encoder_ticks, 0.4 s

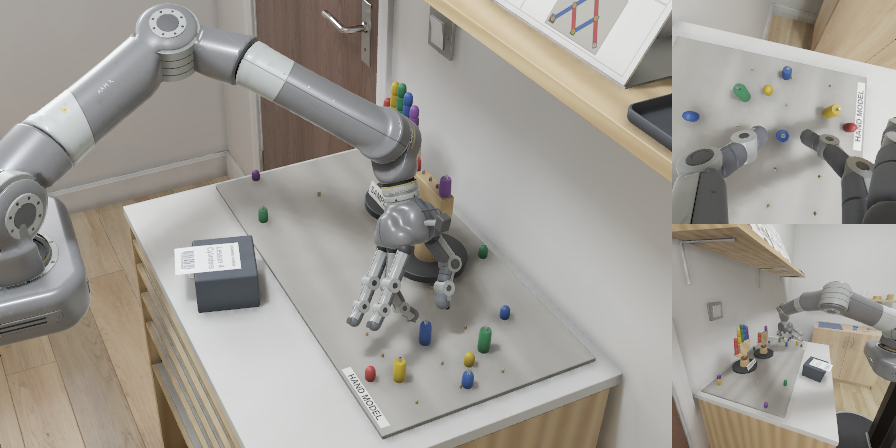R joints -37 70 -71 90 30 58 117, 679 -199 92, 5 -50 -86, -98 -20 6, 39, tips 0 -32 176, 30 122 160, 0 31 178, -30 122 160. Torso joints 735. Base. Camera 100 -1262 1127, 30 75 -59, 93 -37 0
1632,2850,1241,3069,2388,2713,3381,39,0,-32,176,30,122,160,0,31,178,-30,122,160,735,0,0,2048

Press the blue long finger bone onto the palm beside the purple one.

1635,2859,1248,3070,2398,2702,3384,39,0,-30,176,30,126,155,0,29,178,-30,126,155,735,0,0,2048
